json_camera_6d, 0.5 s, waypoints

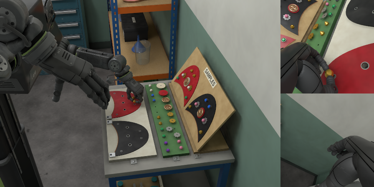R -118 9 620, 2 80 60, 100 1 -5, 81, tips 13 -10 103, 18 89 104, 3 90 105, -11 90 102, -24 88 86. L -23 41 1458, 2 80 60, -85 -30 44, 5, tips 15 -25 91, 15 -49 91, 5 -36 59, -8 -35 53, -18 -33 47. Base. Camera 923, -2 -80 -60
{"right": {"position": [-0.118, 0.009, 0.620], "rotation": [0.050, -0.604, 0.795, 0.999, 0.014, -0.052], "gripper": 0.081, "thumb": [0.013, -0.010, 0.103], "index": [0.018, 0.089, 0.104], "middle": [0.003, 0.090, 0.105], "ring": [-0.011, 0.090, 0.102], "little": [-0.024, 0.088, 0.086]}, "left": {"position": [-0.023, 0.041, 1.458], "rotation": [-0.533, 0.518, -0.669, -0.846, -0.304, 0.438], "gripper": 0.005, "thumb": [0.015, -0.025, 0.091], "index": [0.015, -0.049, 0.091], "middle": [0.005, -0.036, 0.059], "ring": [-0.008, -0.035, 0.053], "little": [-0.018, -0.033, 0.047]}, "base": [0.000, 0.000, 0.000]}

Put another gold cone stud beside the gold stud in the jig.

{"right": {"position": [-0.118, 0.009, 0.620], "rotation": [0.050, -0.604, 0.795, 0.999, 0.014, -0.052], "gripper": 0.081, "thumb": [0.013, -0.010, 0.103], "index": [0.018, 0.089, 0.104], "middle": [0.003, 0.090, 0.105], "ring": [-0.011, 0.090, 0.102], "little": [-0.024, 0.088, 0.086]}, "left": {"position": [-0.024, 0.047, 1.462], "rotation": [-0.533, 0.518, -0.669, -0.846, -0.305, 0.438], "gripper": 0.003, "thumb": [0.014, -0.027, 0.090], "index": [0.015, -0.048, 0.091], "middle": [0.005, -0.036, 0.060], "ring": [-0.008, -0.034, 0.053], "little": [-0.018, -0.033, 0.047]}, "base": [0.000, 0.000, 0.000]}
